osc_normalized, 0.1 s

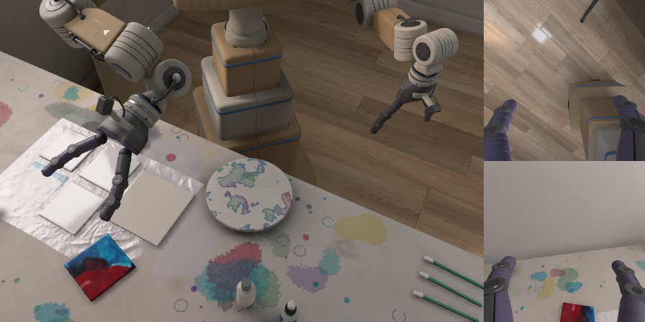R 612 -462 1025, 58 -76 -28, -80 -59 -9, 126, tips 0 -74 146, 0 74 147. L 453 280 790, 0 0 -100, 0 -100 0, 126, tips 0 75 146, 0 -74 147. Camera 1046 -317 1588, -59 17 -79, 28 96 0

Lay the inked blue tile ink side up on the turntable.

[0.001, 0.001, -0.056, 0.000, 0.000, 0.000, -1.00, 0.000, 0.000, 0.000, 0.000, 0.000, 0.000, -0.003, 0.001, -0.059, 0.000, 0.000, 0.000, -1.00, 0.000, 0.000, 0.000, 0.000, 0.000, 0.000]
